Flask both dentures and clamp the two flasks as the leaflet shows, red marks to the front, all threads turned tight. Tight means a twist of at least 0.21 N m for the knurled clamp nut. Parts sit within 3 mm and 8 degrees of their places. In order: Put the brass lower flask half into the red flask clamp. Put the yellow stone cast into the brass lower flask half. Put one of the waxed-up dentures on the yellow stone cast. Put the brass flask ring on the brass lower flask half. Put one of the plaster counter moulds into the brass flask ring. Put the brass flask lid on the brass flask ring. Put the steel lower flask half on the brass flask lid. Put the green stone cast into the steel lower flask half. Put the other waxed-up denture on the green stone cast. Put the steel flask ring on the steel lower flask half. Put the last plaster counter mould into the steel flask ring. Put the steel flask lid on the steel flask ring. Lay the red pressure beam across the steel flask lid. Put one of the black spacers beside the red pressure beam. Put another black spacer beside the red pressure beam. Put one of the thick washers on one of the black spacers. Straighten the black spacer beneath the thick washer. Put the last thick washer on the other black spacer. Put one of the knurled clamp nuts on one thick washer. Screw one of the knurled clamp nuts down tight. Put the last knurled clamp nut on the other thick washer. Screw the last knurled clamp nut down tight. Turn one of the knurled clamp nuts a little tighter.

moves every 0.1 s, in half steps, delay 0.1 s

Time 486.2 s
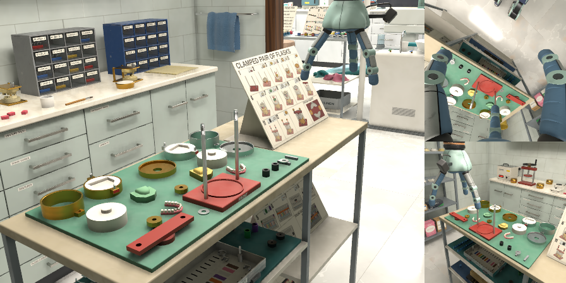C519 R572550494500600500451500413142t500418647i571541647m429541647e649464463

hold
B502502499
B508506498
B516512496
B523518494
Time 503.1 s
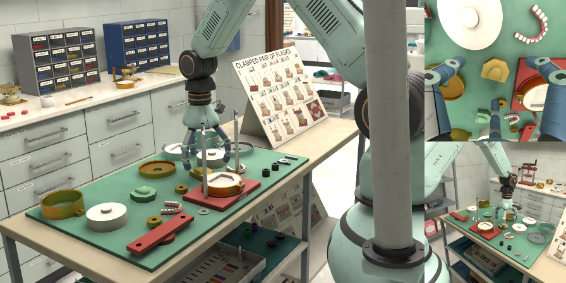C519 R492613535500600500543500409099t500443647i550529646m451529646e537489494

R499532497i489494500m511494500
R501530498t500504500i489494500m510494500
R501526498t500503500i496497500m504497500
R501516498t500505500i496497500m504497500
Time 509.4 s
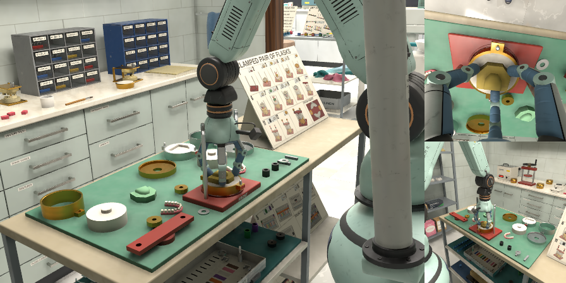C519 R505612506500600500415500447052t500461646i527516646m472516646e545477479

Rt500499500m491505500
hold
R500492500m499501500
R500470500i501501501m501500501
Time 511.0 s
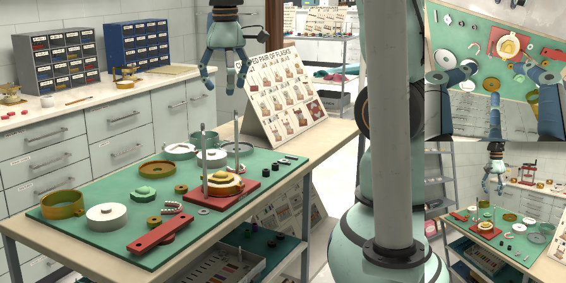C519 R511560525500600500426500433066t500459646i535521647m465520646e567467468

R522580576500470500500
R516602552500476500500
R508614530503484499500
R505620517503490499500
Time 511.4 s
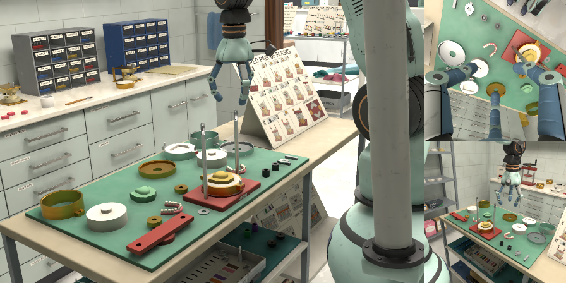C519 R516577540500600499440499420066t500459646i535521647m465520646e559472481

R504622508502494501500
R501616503
R500602500
R500574500
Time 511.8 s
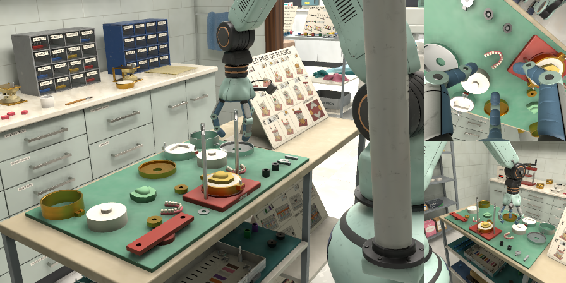C519 R516602541500600499444499417066t500459646i535521647m465520646e551480492

R501546498
R501522498
hold
hold
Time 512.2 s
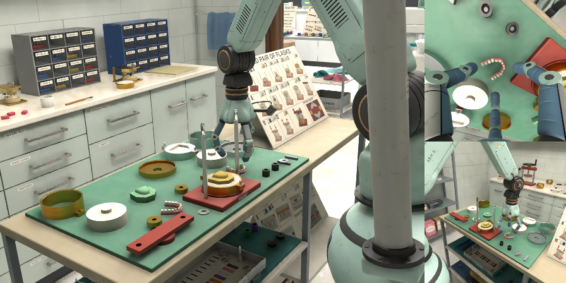C519 R516610541500600499444500417066t500459646i535521647m465520646e549482495

R500514500500502500500t500497500i502501499m498501500
R497528501
R497536501502502501500i502501500
R497534501502504501500
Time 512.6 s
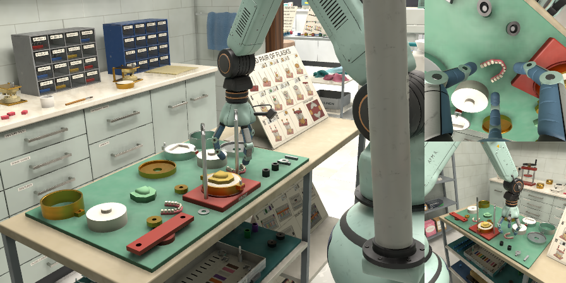C519 R516614541500600500443500418069t500457646i537522646m464521646e547485497

R500532500m499501500
R500526500
R500514500
hold
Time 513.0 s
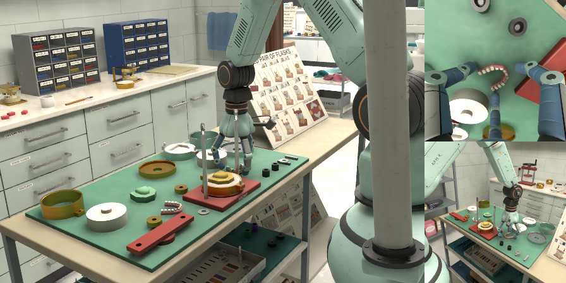C519 R516621541500600500441500419071t500456646i538522647m463522646e545488500

R500500500
hold
Rt500506500i495497500m505497500
Rt500512500i490494500m510494500
Ri490494500m510494500
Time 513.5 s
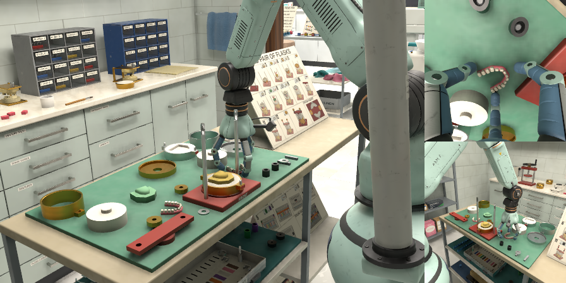C519 R516621541500600500441500419062t500462646i534520647m466520646e545488500

Rt500511500i490494500m510494500
Rt500501499i499499499m503497499
Rt500504498i496498498m507494497
R500498500t500505497i496497497m508493496
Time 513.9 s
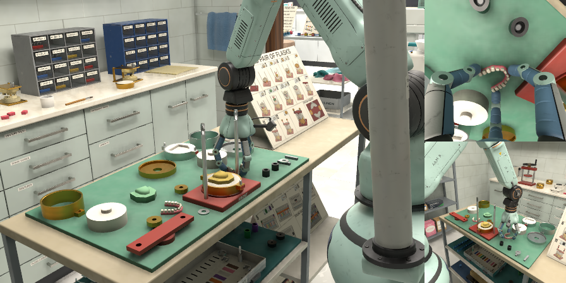C519 R516621541500600500441500419055t500464647i528516646m469520647e545487500

R500478500t500509498i493497498m509492497
R500452500
R499424496500496500500i494498499m508492498
R498400493500494500500
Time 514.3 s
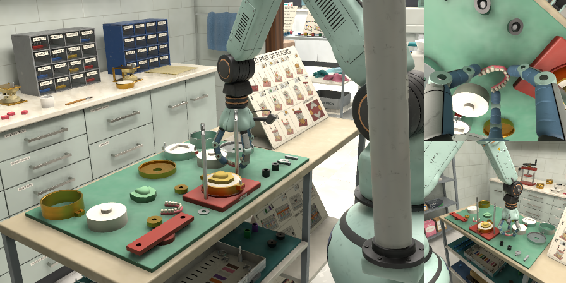C519 R516611541500600501442500418053t500465646i527516646m469519646e549482494

R497390490498490499500
R495386485499486497500
R494384481501482498500
R491384476500478500500
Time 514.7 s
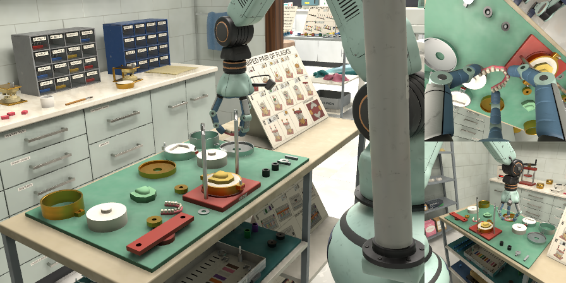C519 R515587538500600501451501413053t500465646i527516646m469519647e558473481

R490388469498476499500m508491497
R489394460498474499500
R483408441498470499500
R475434419498468499500
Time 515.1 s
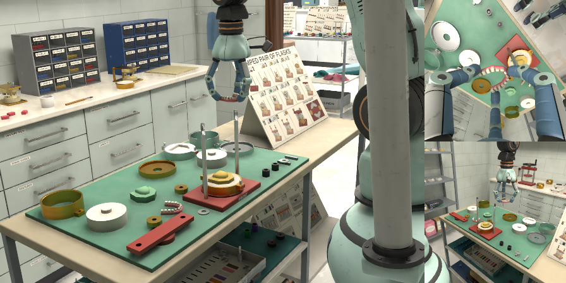C519 R512564529500600501469501405053t500464646i526516646m468519647e566467469

R469482407498470499500
R469528407498474499500
R476572428498482499500
R483600452498488499500
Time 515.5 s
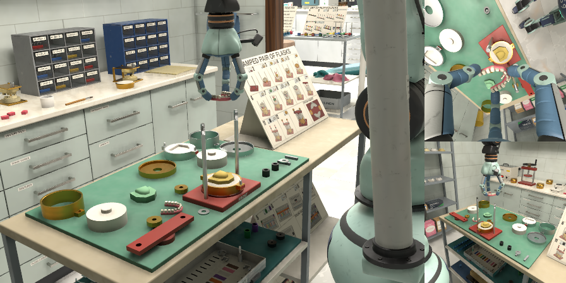C519 R506568510500600501487501401053t500464646i526516646m468519647e568466464

R491614476i496497499m509491497
R496618492
R500612500499500502500
R500604500
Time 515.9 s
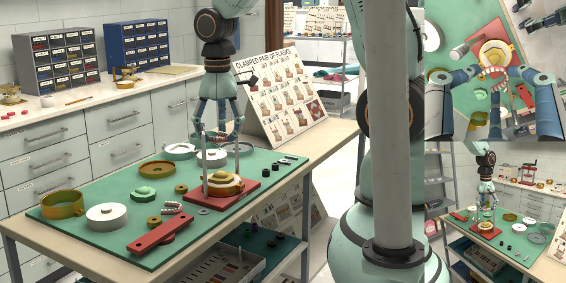C519 R505592507501600500490500401053t500464647i527516646m468519647e557470471

R500578500
R501554498
R503526499
R502508501i497498499
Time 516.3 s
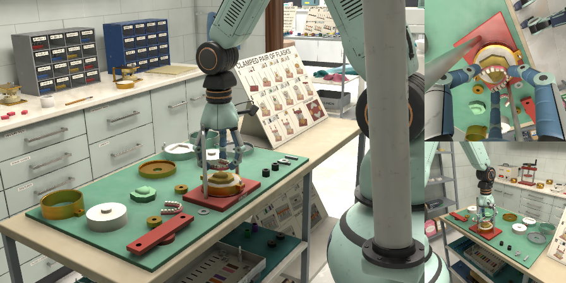C519 R505605507500600500490500401053t500464647i527516646m468519647e550474476

hold
R500500500
hold
R498502499500496500500
R496506501500494500500
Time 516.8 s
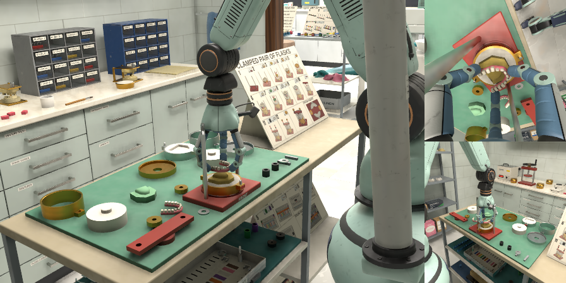C519 R505605507500600500491500400053t500464647i527516646m468519647e550474476

R497510501
R500510500
R501510498
R500510500
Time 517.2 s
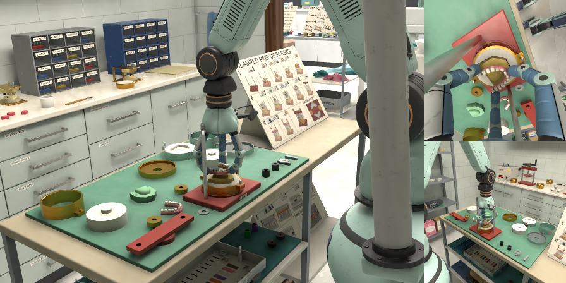C519 R505607507500600500492500400053t500464647i527516646m468519647e548475477

R500512500
R500510500i498498500m509490497
R500510500
R500510500
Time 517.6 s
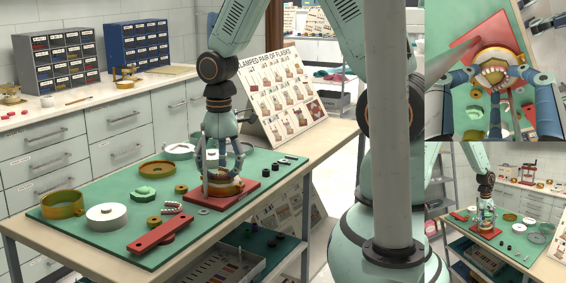C519 R505609507500600500492500400053t500464647i527516646m468519647e547476478

hold
R500500500
hold
hold
R500500500
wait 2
Rt500506498i498499499m506494498
Rt500501500i499500500m501499500
Rt500498500i501501500m499501500
Rt500496500i503502500m497502500
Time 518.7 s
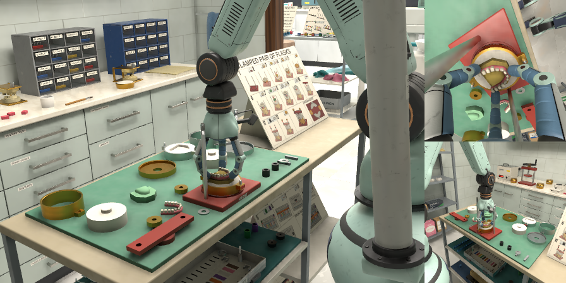C519 R505609507500600500492500400055t500463647i527516647m468520647e547476478

Rt500494500i508505500m494503500
Rt500491500i511506500m492504500
Rt500495500i508504500m496502500
Rt500498500m498500500
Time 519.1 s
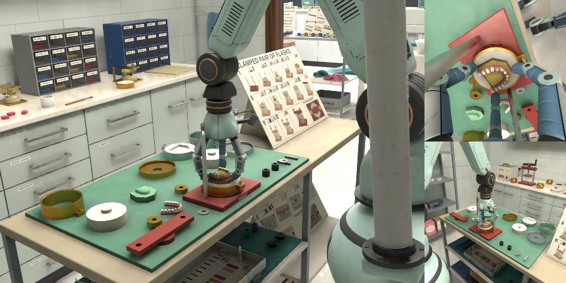C519 R505609507500600500492500400073t500455647i537522647m461523647e547476479

R500494500
R500474500
R500448500
R500420500
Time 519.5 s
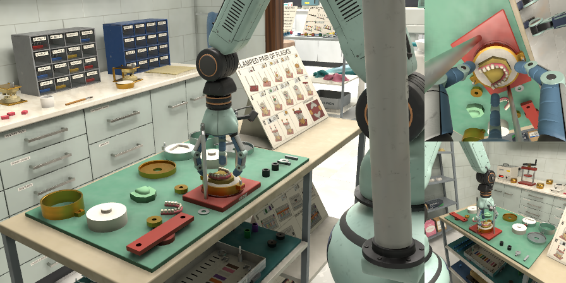C519 R505604507500600500492500400073t500455647i538522647m461522647e550474476

R496400499
R489390496500504500500
R474392495500508500500
R456398493498512499500
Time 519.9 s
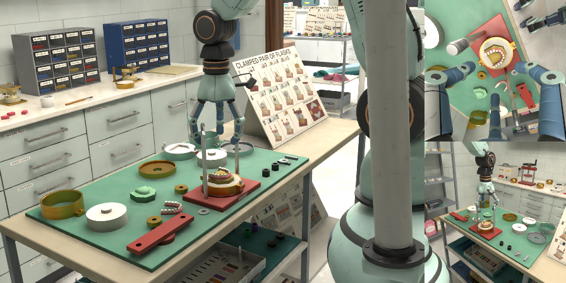C519 R502581507499600501489501401073t500455647i538522647m461522647e562468468

R436410490498518499500
R418426486499524497500
R404444483498528499500
R392470481500532500500
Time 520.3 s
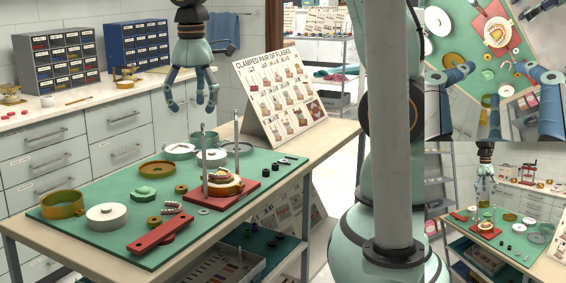C519 R486564504500600500473500404073t500455647i538522647m461522647e558469468

R388496480500532500500
R388524480497532501500
R392546481499532502500
R400562482499530502500
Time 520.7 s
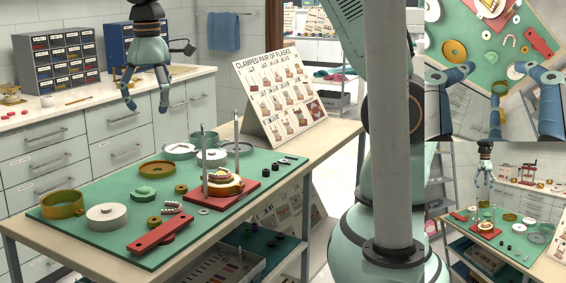C519 R462568500501600500451501413073t500455647i538522647m461522647e539478472

R406570484499528502500
R408572485499528502500
R406574484499528502500
R408574485501526503500
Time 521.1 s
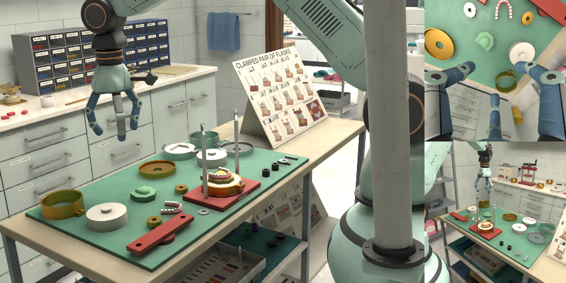C519 R442582497501600500434501425073t500455647i538522647m461522647e521493474

R409574483501526503500
R409574483501528503500
R408574485499528502500
R412570486499526502500
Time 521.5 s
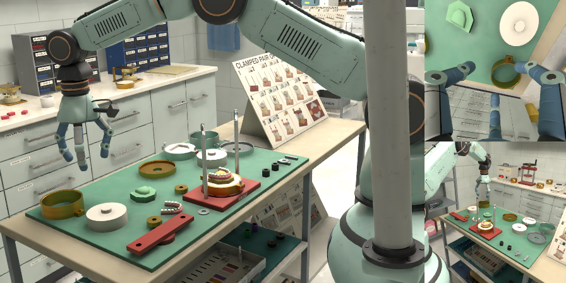C519 R423597493501600500420501440073t500455647i538522647m461522647e504515474

R428566488501522503500
R456556491501512503500
R480542497499506502500
R494522500499502502500
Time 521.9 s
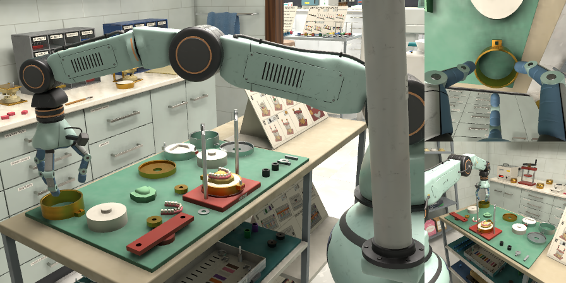C519 R412608491501600500414501449073t500455647i538522647m461522647e496536473

R497508501
hold
hold
R499518502t500492500i508504500m493504500
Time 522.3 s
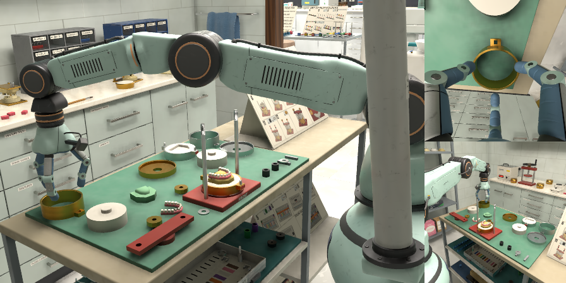C519 R412609491500600500414500449073t500455647i538522647m461522647e496536473

R497534503t500481500i517510500m484510500
R497538503m485509500
R497530501501500503500
R500518500
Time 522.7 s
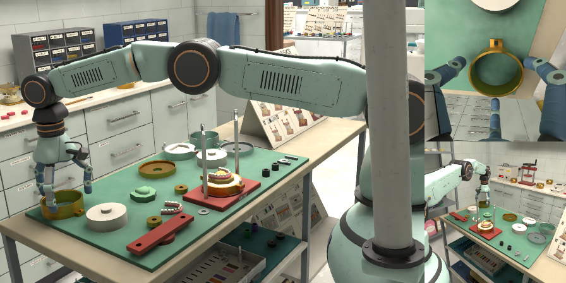C519 R411617492500600500414500449108t500437647i554531647m446531647e495539473

hold
hold
hold
Rt500509500i495497500m505497500
Rt500515500i490494500m510494500
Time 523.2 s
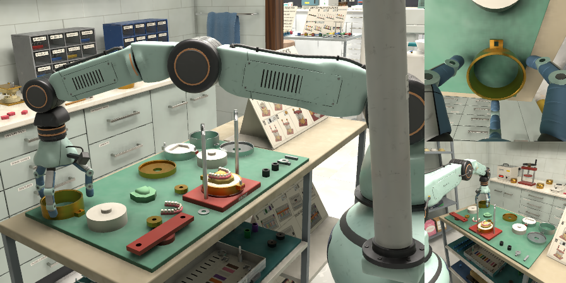C519 R411617492499600500414500449109t500438647i554531647m446531647e495539473

Ri490494500m510494500
Rt500506500i491495500m509495500
Rt500492500i499499500m501500500
Rt500501500i489494499m510494499
Rt500510499i479488497m521488497
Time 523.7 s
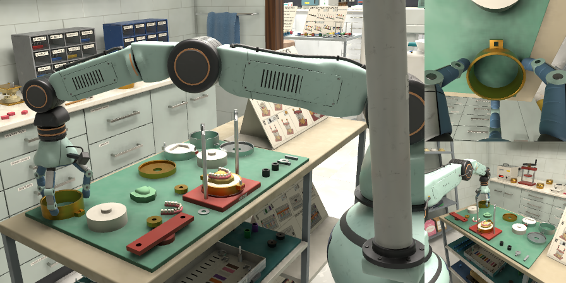C519 R411617492499600500414500449094t500444647i548527647m453527647e495539473

Rt500519498i472484494m528484494
Ri473485495
Ri473486495
R500496500
R506480502m526487495
R516458503500502500500
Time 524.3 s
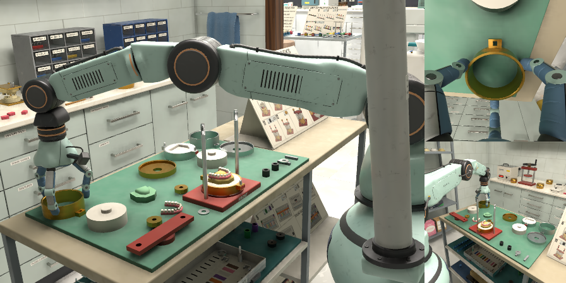C519 R412617492500600500414500449089t500446647i546525646m455524646e496537473

R542438508
R568426511498502499500
R585420513498502499500
R588422514501502498500
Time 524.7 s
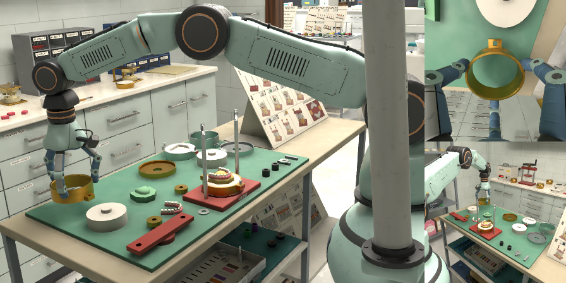C519 R422604494499600500413499450089t500446647i546525646m455525646e506513474

R588422516501504498500
R586422515
R588420516499502497500
R588422516499502497500
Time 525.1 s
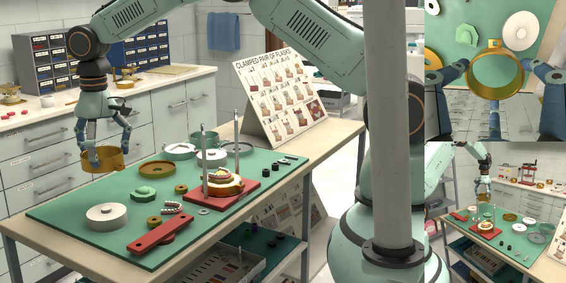C519 R441588497499600500412499452089t500446647i546525646m455525646e522492474

R586422515499504497500
R586422515
R588420516501502498500
R590422516501502498500
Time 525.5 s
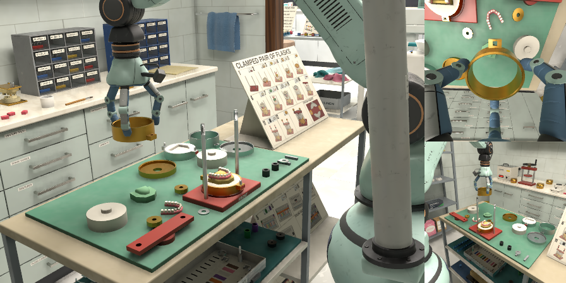C519 R460571500499600500411499454089t500446647i546525646m455525646e540478472

R592430515499504497500
R598438517
R603458519499502497500
R607480521501504498500
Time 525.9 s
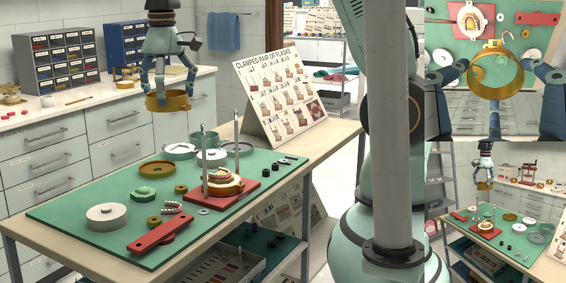C519 R481558503499600500410499456089t500446647i546525646m455525646e559469467

R603514519
R591548517i473487495m527488494
R563580514499502497500
R537600509
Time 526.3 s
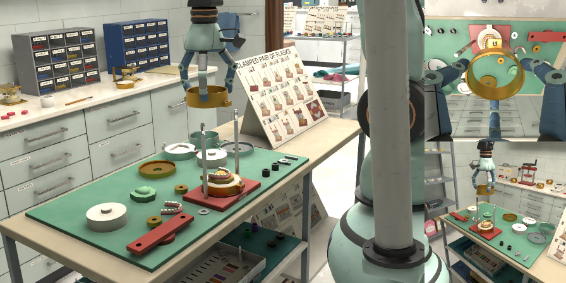C519 R502564507499600500409499458089t500446647i546525646m455525646e568466464

R516612503
R504612501
R500608500
R500598500
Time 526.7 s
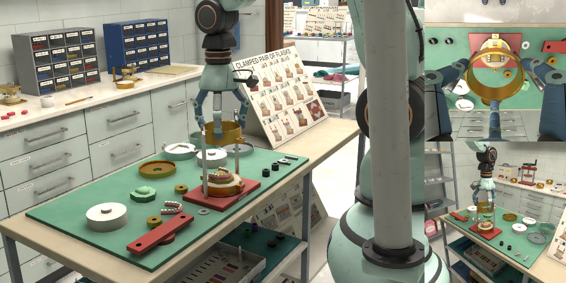C519 R505588508500600499409500458089t500446647i546525646m455525646e558470471

R500574500
R500550500
R500524500
hold
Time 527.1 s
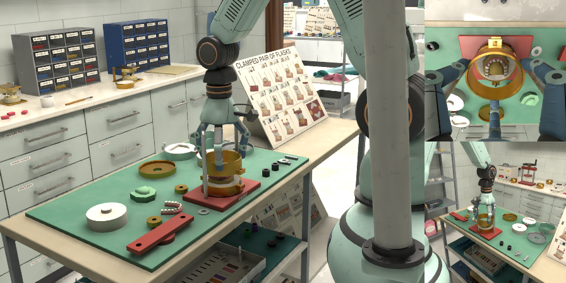C519 R505603508500600499409500458089t500446647i546525646m455525646e551474476

hold
R501498498
R499502497502500501500i472488495m527488495
R499504497
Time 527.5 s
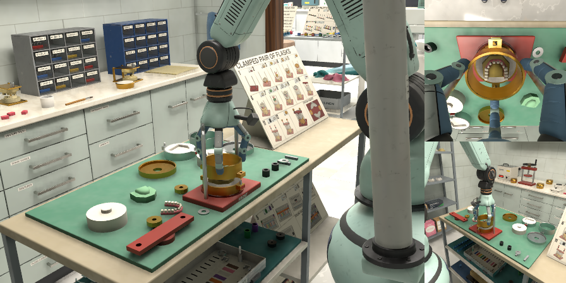C519 R505603508500600500409500458089t500446647i546525646m455525646e551474476

R499506497502500501500
R501508498
R500508500
R500508500
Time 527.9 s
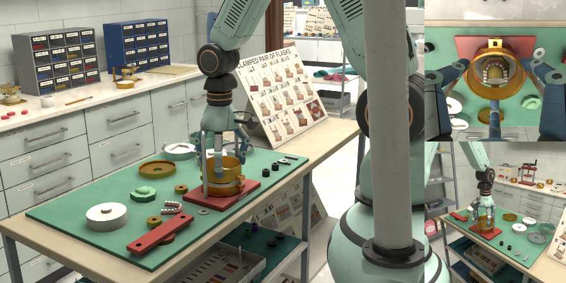C519 R505605507500600501409500458089t500447647i546526646m455525646e550474476

R500508500
R500508500
R500508500
R500508500
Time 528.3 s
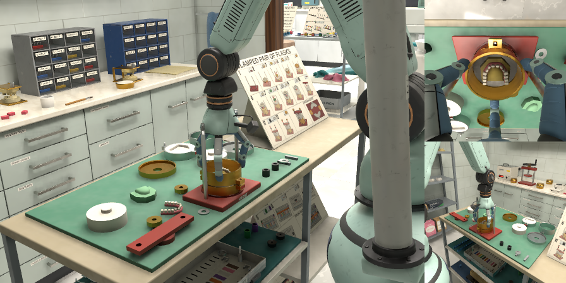C519 R505607507499600501409500458089t500447647i546526646m455525646e548475477

hold
R500498500
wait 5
R500500500i474488496m526489496
Rt500511500i480492498m520492498
Rt500497503i494499503m506500503
Rt500481503i508506504m491507504
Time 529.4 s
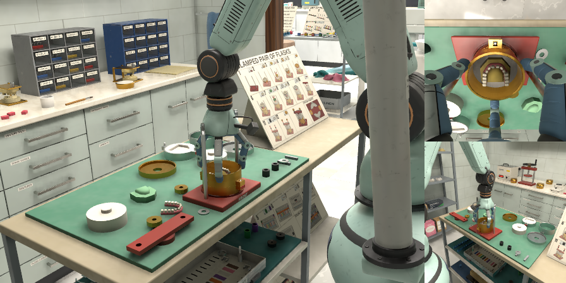C519 R505608507499600501409500458091t500446648i547526647m454525647e548475478

Rt500474499i522514500m477515500
Rt500480498i521512498m479512498
Rt500489498i516509497m483509497
Rt500495499i508504498m492504498
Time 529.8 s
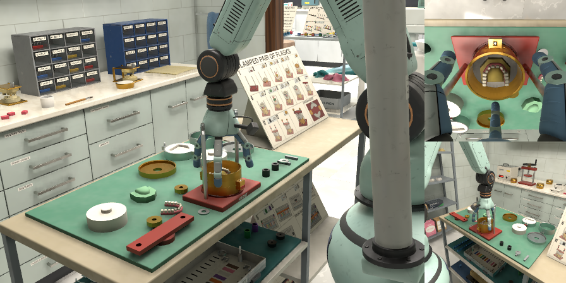C519 R505608507499600501409500458140t500421648i567539648m433539648e548475478

Rt500497499
Rt500497499
R500498500t500504500i496498500m504498500
R501480498t500513500i489494500m510494500
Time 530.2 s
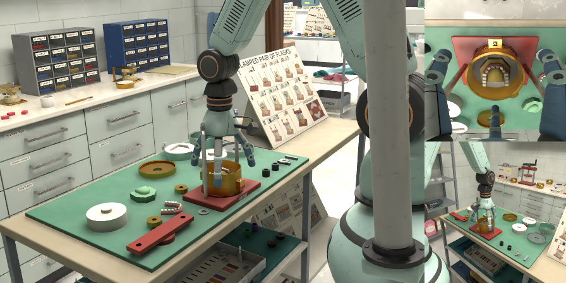C519 R505608507499600501409500458142t500418647i570541647m430540647e548475478

R501456498
R500428500t500510499i491495499m508495499
R500406500t500506499i491494499m508495499
R500392500t500505500i490494500m509495500
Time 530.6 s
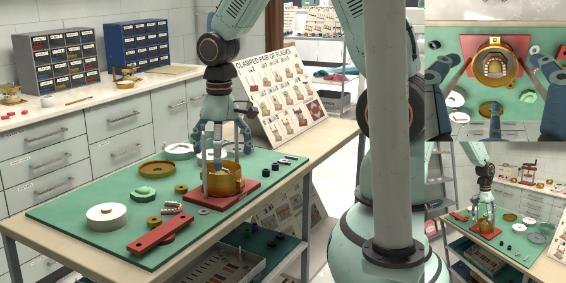C519 R505593507499600501409500458117t500433646i557533646m442533647e557470471

R500386500t500505500i489494500m510495500
R501384503t500506500i489494500m510494500
R499388508499500497500t500508500i489494500m510494500
R494414534t500508500i489494498m510494500
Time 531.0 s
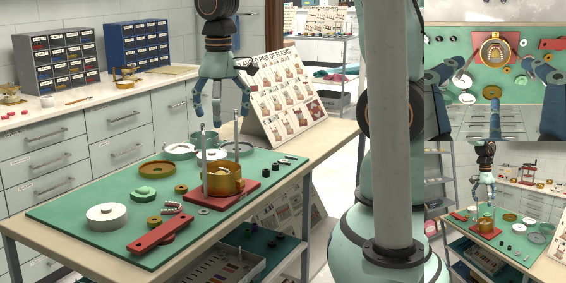C519 R505569508499600501409500458094t500440646i544526646m454527647e569466463

R490450564t500509500i489494494m510494497
R487504585t500508500i490494491m510494493
R486550588t500509500i489493488m510494489
R487576586t500511496i490494492m511494489
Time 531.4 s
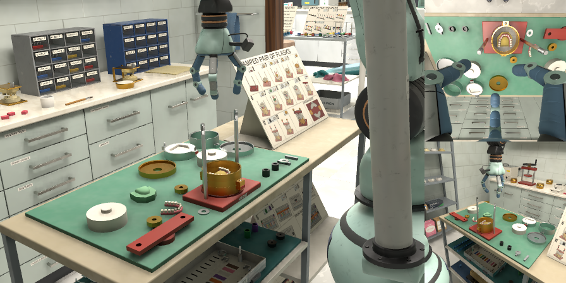C519 R503567524500600500409500458066t500451647i530518637m467519640e562469471

R488584583t500512492i492495495m510494492
R489590579t500512489i498499498m505497496
R489590574t500513490i497498500
R489592574t500510494i498499500m503499500
